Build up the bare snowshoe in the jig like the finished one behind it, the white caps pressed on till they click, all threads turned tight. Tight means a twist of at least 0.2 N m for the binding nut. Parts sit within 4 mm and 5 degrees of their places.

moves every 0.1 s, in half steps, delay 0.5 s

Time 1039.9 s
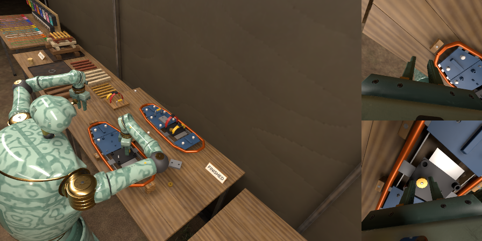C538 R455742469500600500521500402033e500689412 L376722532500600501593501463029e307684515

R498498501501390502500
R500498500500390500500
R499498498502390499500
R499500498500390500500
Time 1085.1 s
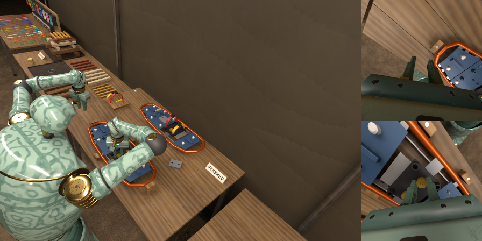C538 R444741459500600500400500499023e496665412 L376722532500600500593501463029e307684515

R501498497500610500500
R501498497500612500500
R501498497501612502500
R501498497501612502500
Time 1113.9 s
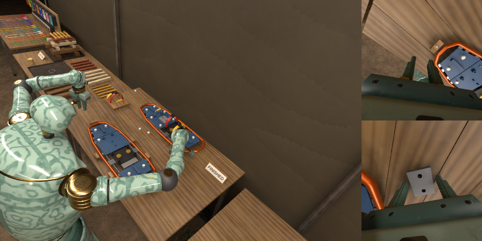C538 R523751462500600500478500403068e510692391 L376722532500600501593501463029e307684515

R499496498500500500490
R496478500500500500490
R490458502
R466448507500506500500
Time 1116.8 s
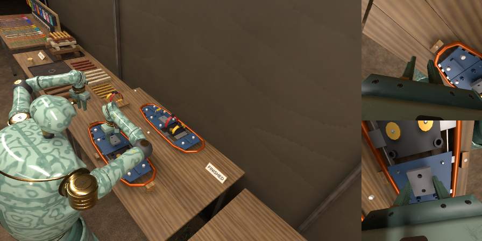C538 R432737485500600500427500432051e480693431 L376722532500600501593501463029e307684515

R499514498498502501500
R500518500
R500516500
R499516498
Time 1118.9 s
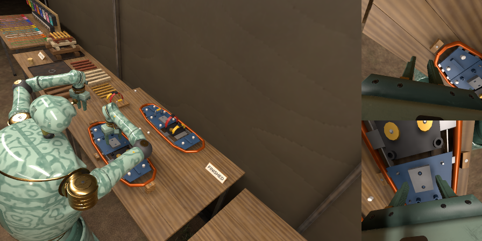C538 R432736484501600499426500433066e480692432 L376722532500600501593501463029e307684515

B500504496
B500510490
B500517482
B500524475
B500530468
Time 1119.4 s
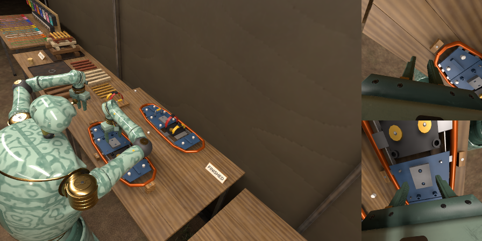C538 R432734484501600499426500433066e480691432 L376722532500600500593501463029e307684515

B500536462
B501542457
B501547451
B501551447
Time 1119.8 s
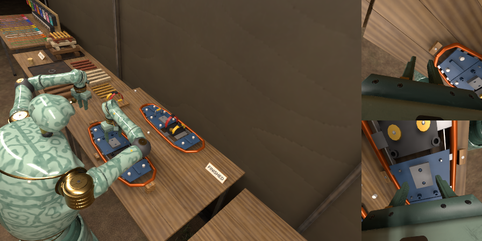C538 R432734486501600499423500436066e477691431 L378722535500600501591501459029e308684523

B502554444
B502556441
B502557440
B502558440
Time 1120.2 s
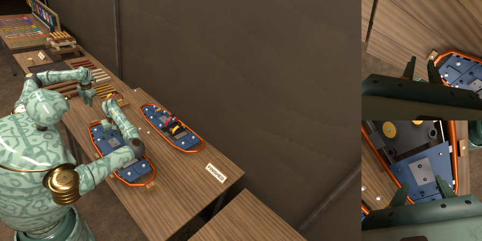C538 R431734489501600499416500446066e469691429 L384722545500600501585501448029e313684541

B502558440
B502556441
B502554443
B501551447
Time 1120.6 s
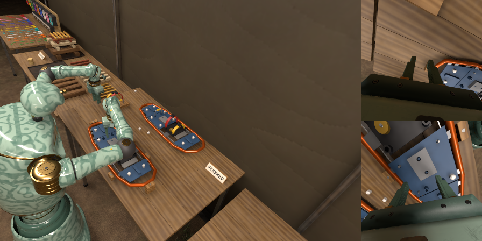C538 R431734494500600499408500462066e458691428 L394722557500600501575501434029e324684565

B501547451
B501542456
B501537461
B500531467
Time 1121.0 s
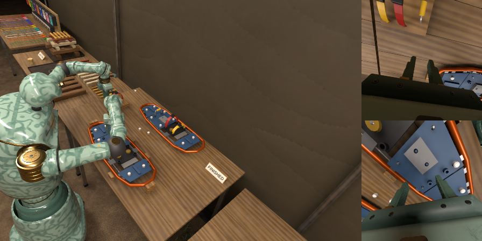C538 R432734499500600499402500478066e447691429 L407722568500600501562501422029e339684588

B500526473
B500518481
B500511489
B500504496
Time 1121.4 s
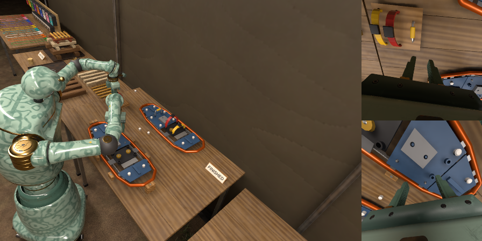C538 R433734503500600499400500492066e439691431 L417722574500600501551501414029e353684603

hold
hold
hold
R498498496 L499500503500498500504
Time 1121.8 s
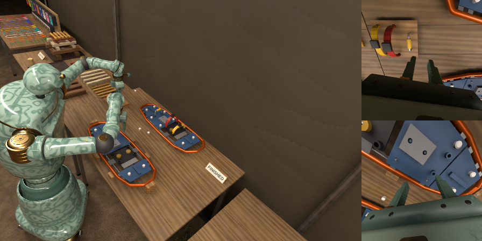C538 R434734504500600499400500498066e435691433 L422722577500600501546501411029e360684609

R498496479 L503502518500488500500
R496494458 L509504537500476500500
R493492436 L513508557500464500500
R490492418 L516512571500452500500
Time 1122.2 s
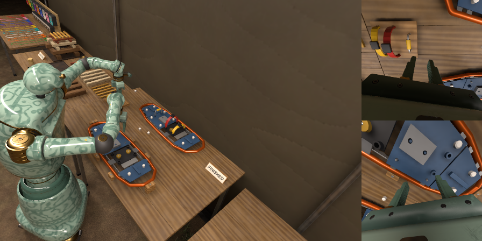C538 R434734504500600499400500498066e435691433 L422722576500600501546501411029e360684609

R490490402 L519514585502444499500
R489488394 L523518594502438499500
R490488390 L522524597502438499500
R490488390 L521530595502440499500
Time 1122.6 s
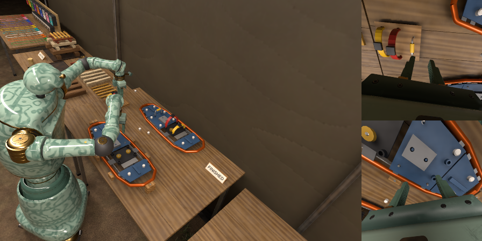C538 R433733496500600499400500498066e437691425 L424723584500600500559500420033e358684610

R489488388 L523534592502440499500
R489486388 L523534594502438499500
R489488388 L523536594502438499500
R489488388 L523536594504438498500
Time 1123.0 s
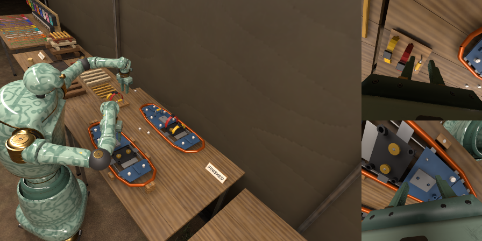C538 R432731474501600500400501498066e437691404 L429727603499600500588501452033e358685610

R489488388 L523536594504438498500
R490486390500500500500 L524532592503442497500
R490486390 L520526576504452498500
R489488388 L514520555502464499500
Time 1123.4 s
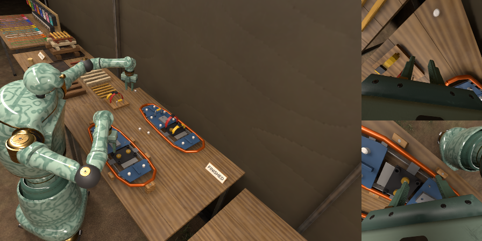C538 R430729451500600499400500498066e431690381 L434735623499600499600501495033e363687608

R490488390 L507508527502482499500
R490486390 L504502509504494498500
R489486388
R489488392
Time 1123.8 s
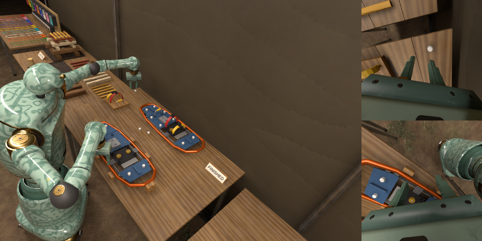C538 R428726428501600500400501498066e415688358 L438742642499600500594501535033e377689603

R492490411
R494492433
R496496465
R499498487 L500498500
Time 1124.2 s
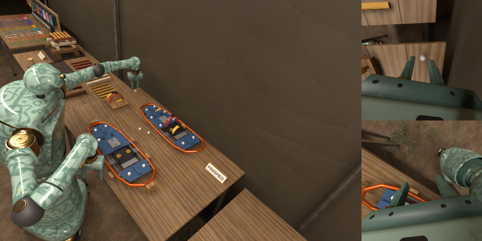C538 R426724405500600500400500498066e393686342 L439744645499600501590500543033e382690600

hold
hold
L502514499497500499500
L506528498
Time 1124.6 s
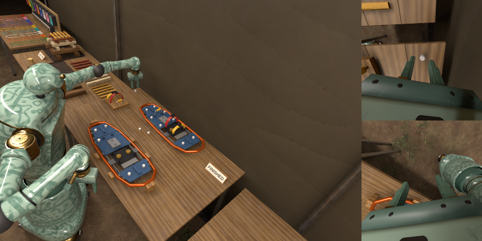C538 R425723391500600500400500498066e379685338 L439744645500600501590500543033e382690600

L504536498499500498500
L500530500
L498518501
hold
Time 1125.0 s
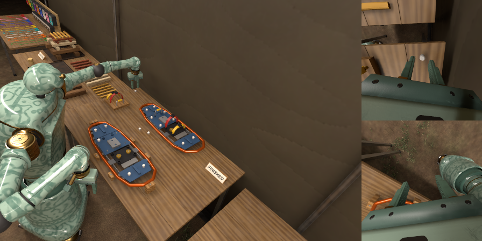C538 R425722391500600500400500498066e379685338 L439745645500600500590500543033e383690600

hold
hold
hold
L498500501500500500467
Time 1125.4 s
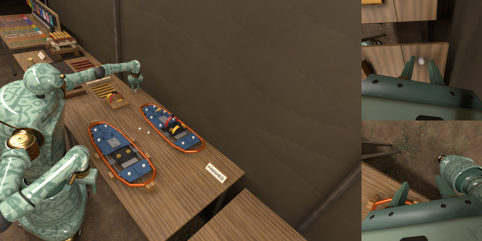C538 R425722391500600500400500498066e379685338 L440751645501600500590499543033e384693599

hold
hold
hold
L499488498
L498468496
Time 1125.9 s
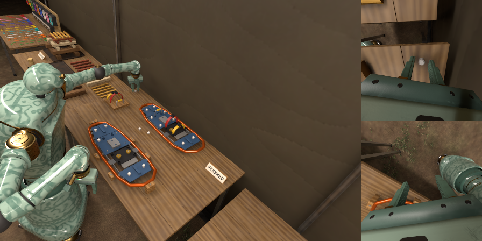C538 R426723391500600500400500498066e379685338 L440751645501600500590499543032e384693599

L498456479500504500500e469476519
L497456451500510500500
L493462425498514501500
L492468406498516501500
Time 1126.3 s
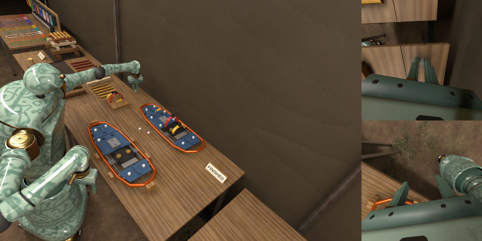C538 R426723391500600500400500498066e379685338 L440750645501600500590500543014e383693599

L491474393498518501500
L490476392498520501500
L491476389496520502500
L491480389496520502500
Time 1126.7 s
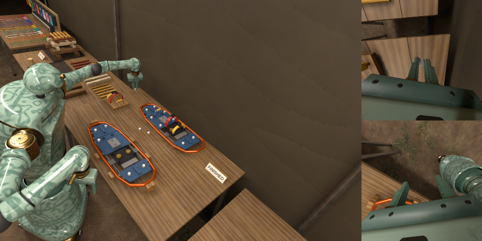C538 R426723391500600500400500498066e379685338 L440742636501600501593499538014e374689605

L492484391498520501500
L492486391498520501500e504488498
L493488388498522501500
L493492386498522501500
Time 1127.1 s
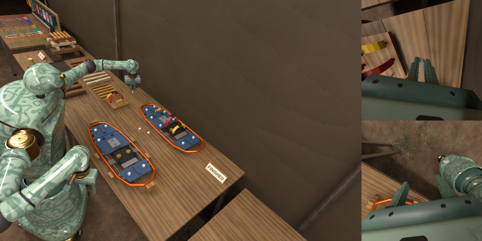C538 R425723391500600500400500498066e379685338 L438736614501600501597499525014e365687608

L493496388498520501500
L493496388498520501500
L491498389498520501500
L491498389497520499500
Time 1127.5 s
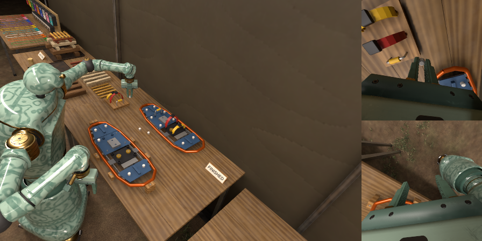C538 R426722391500600500400500498066e379685338 L436734591500600500600500510014e366685608

L492498391497520499500
L492498391500520500500
L494500390500520500500
L494500390498520501500
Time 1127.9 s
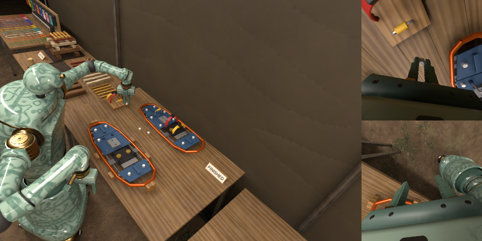C538 R426723391500600499400500498066e379685338 L435733567500600500600500495014e373685605

L492498391498520501500
L490498392500520500500
L492500391500520500500
L492500391497520499500
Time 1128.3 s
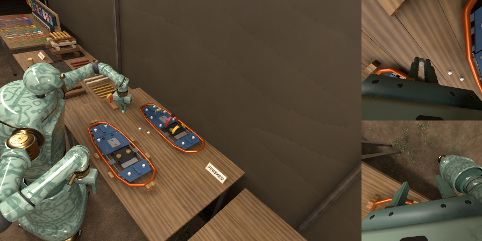C538 R426723391500600499400500498066e379685338 L433733544500600500598500480014e385683598

L493510410497516499500
L496524441497510499500
L497526471498506501500
L498514490
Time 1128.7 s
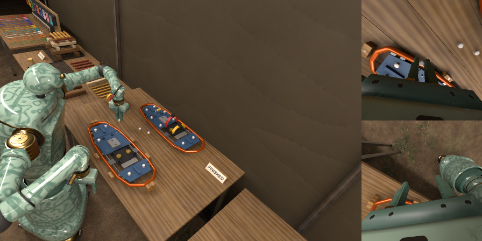C538 R426723391500600499400500498066e379685338 L432733521500600501594500466014e400681586

L499504498
hold
hold
hold
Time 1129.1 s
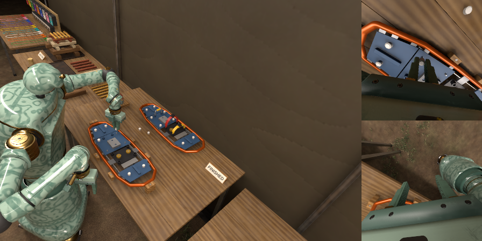C538 R426723391500600500400500498066e379685338 L431737507500600499591500458014e407684576

L500506500502500499500
L501514502
L499518503501500497500
L498516501
L498510501
hold
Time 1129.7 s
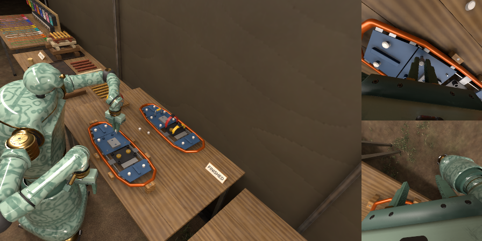C538 R426723391500600500400500498066e379685338 L431738507500600499591500458014e408684576

hold
hold
L500498500500500500513
hold
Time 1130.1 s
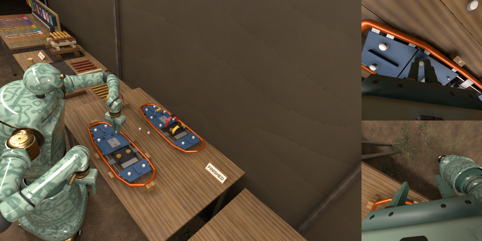C538 R426723391500600500400500498066e379685338 L431741507501600500591499458014e408687576

hold
hold
L497494499
L497484499
L499480498
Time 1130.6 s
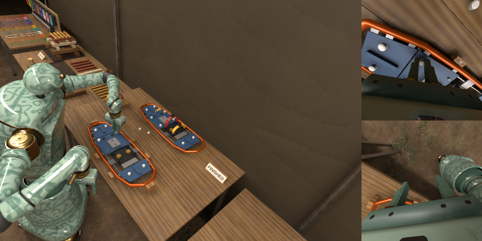C538 R426723391500600500400500498066e379685338 L431742507501600500591499458027e408687576

hold
hold
L498500501
hold
